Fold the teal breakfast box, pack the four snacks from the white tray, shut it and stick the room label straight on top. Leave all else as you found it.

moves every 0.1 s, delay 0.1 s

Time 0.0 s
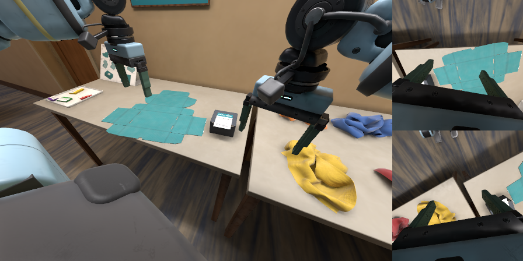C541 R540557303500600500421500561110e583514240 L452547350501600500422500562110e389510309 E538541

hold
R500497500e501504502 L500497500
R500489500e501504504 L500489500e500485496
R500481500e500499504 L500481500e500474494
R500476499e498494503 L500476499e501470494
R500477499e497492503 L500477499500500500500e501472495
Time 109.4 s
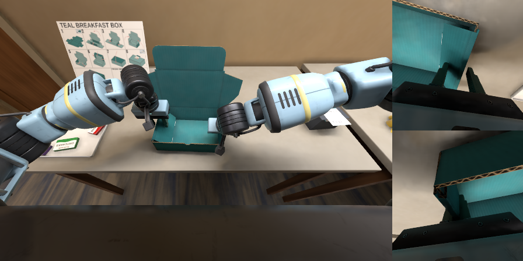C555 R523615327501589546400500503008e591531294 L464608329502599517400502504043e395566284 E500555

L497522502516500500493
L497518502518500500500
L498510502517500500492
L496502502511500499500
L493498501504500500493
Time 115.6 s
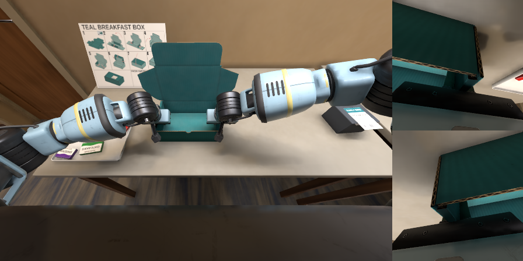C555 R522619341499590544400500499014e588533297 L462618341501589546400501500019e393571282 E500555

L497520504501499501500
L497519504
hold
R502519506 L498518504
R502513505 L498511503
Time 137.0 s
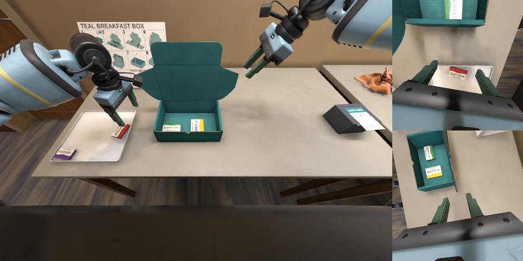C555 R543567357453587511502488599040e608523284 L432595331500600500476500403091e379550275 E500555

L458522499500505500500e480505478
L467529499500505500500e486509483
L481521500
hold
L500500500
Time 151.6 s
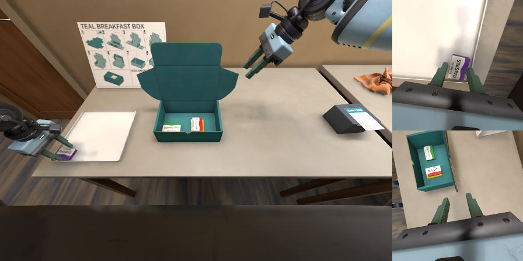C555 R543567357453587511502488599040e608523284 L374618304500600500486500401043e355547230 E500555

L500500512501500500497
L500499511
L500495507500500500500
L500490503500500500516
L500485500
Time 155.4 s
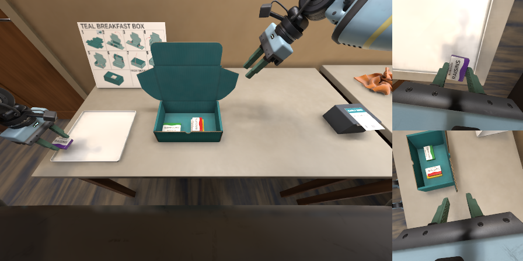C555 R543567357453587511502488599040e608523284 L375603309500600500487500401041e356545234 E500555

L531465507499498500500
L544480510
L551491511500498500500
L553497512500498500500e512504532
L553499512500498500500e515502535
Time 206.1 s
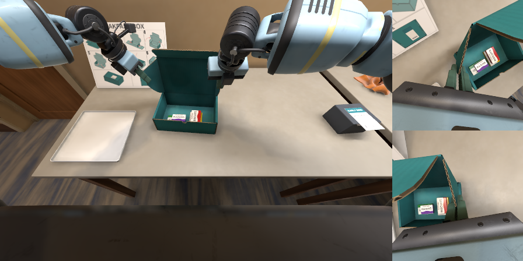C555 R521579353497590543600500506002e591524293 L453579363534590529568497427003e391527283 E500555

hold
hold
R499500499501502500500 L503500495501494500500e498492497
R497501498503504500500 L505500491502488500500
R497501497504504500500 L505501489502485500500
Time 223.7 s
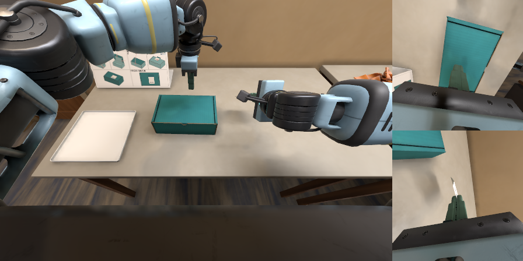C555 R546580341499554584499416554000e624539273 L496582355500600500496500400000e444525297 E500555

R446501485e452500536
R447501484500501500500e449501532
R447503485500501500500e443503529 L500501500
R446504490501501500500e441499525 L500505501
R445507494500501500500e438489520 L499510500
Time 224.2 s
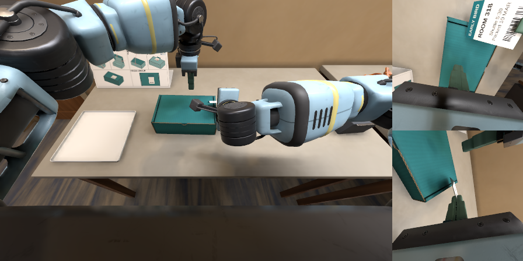C555 R517581333501554584500416554000e596540292 L496582355500600500496500400000e444525297 E500555

R445507500500501500500e435482513 L499511501
R447510504500501500500e437482507 L499513500
R464517508e458494503 L500513501
R487527510500500500500e484510502 L500515500
R500527510502500500500e495515501 L501512501
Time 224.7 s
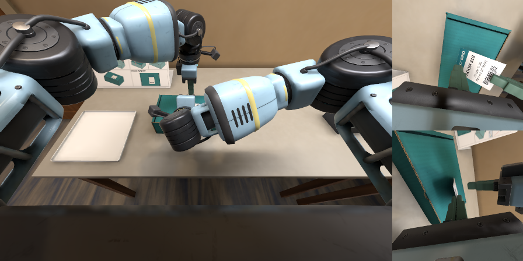C555 R493589334503553585501415553000e565534299 L495589355500600500495500400000e444528298 E500555

R502522507503499500500 L501511501
R500513504503499500500 L500507501
R500506501 L499505500
hold
hold
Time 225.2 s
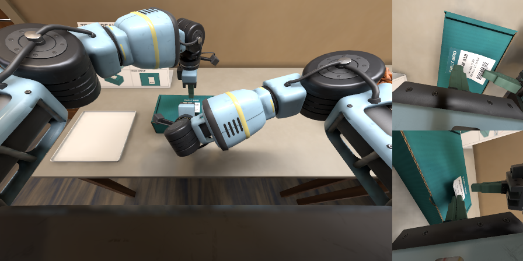C555 R493597337503550587501413550000e563540299 L495593356500600500495500400000e444531298 E500555

L500511500
L499522501
L499523501
L500515500500499500500
L501508499
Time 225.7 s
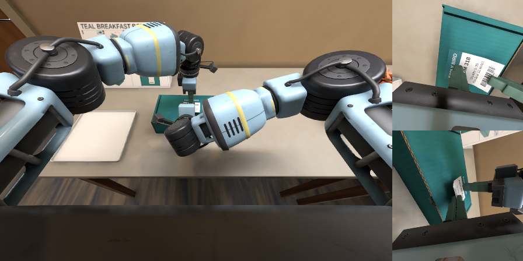C555 R493597337502550587501413550000e563540299 L495601356500600500496500400000e444535298 E500555

hold
hold
hold
R500501500500500500510 L501504500
L501503500
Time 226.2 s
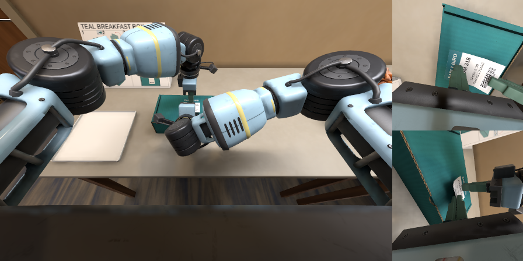C555 R493597337502550587501413550002e563540299 L495601356500600500496500400000e444535299 E500555

R500500500
R500499498
R500497485e496493500
R502495473499500500500e492484499 L501502500
R517489476493500500500e515479499 L501496500
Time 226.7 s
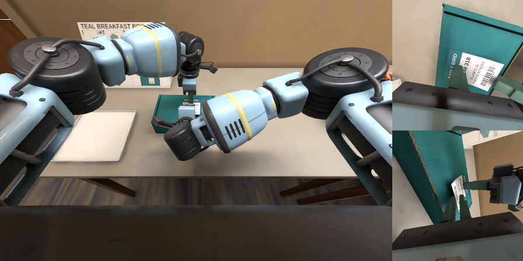C555 R493596332502550587501413550010e562539299 L495601356500600500496500400000e445535299 E500555

R534484486487501500540e542477497 L501489497
R544482494484501500540e555477493 L500487486
R544479498483500501540 L499488475
R543481499483500501536 L497502475
R543478502484500501500 L499507487
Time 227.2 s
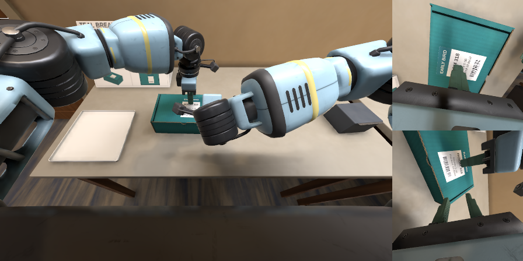C555 R512586326502570571502429570045e582526296 L495595348500600500496500400000e438530298 E500555

R543480503483500501500 L500514494
R540480503484500501500e539487477 L501514498
R524487502491500500500 L500508500
R507496501497500500500 L500502500
L500496500
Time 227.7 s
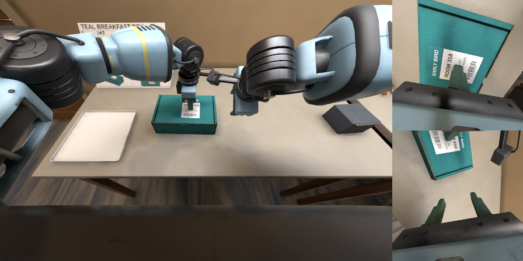C555 R530578328501585553502447585060e605521285 L495601347500600500496500400000e435532299 E500555

L499489498
L499487485
L499492473
L499502476
L499510486
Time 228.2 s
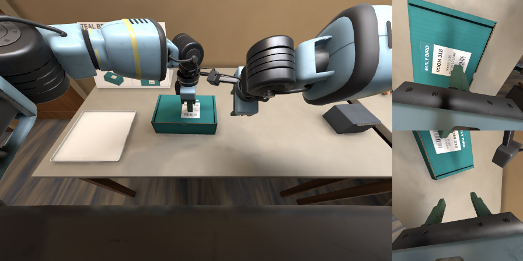C555 R530578328501585553502447585060e605521285 L494597339500600500496500400000e431528298 E500555

L500513495
L500511499
L500507500
hold
hold
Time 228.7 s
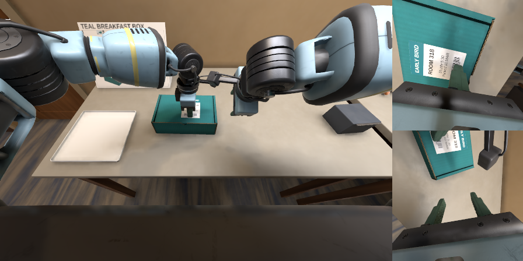C555 R530578328501585553502447585060e605521285 L494602337500600500496500400000e430529298 E500555

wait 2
L500494500
L499482500
L496465499e495477495
L491454497500500500540e490473493
L477457494500500500540e477476491
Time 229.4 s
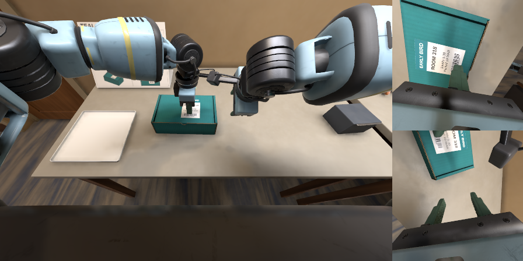C555 R530578328501585553502447585060e605521285 L493594336500600500496500400000e428524297 E500555

L462467490500501500540
L454474488500501500540
L452477487499500500528
L452477487
L455480488
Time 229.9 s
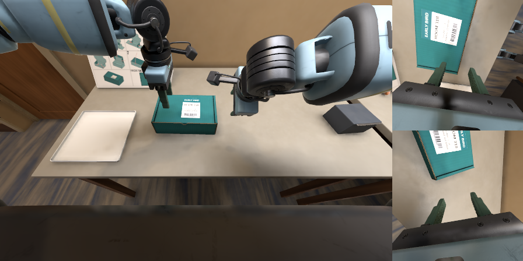C555 R530578328501585553502447585060e605521285 L471574331500600500496500400060e404513287 E500555

L472488493e477493485
L491496498
L500500500
hold
hold
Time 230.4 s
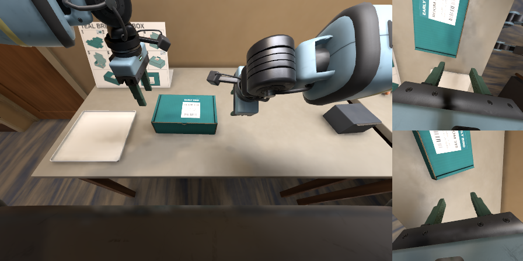C555 R530578328501585553502447585060e605521285 L461570328500600500496500400060e398511283 E500555

hold
hold
hold
hold
hold
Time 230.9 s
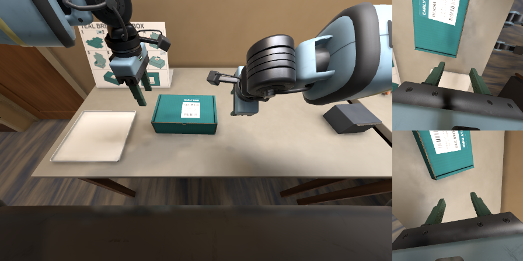C555 R530578328501585553502447585060e605521285 L461570328500600499496499400060e398511283 E500555

hold
hold
hold
hold
hold
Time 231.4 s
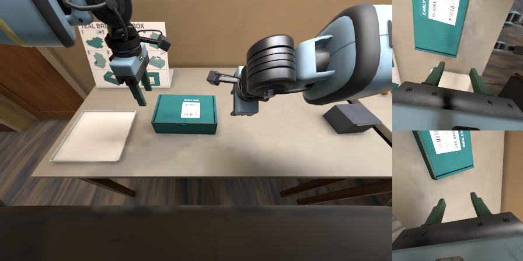C555 R530578328501585553502447585060e605521285 L461570328500600499496499400060e398511283 E500555

done
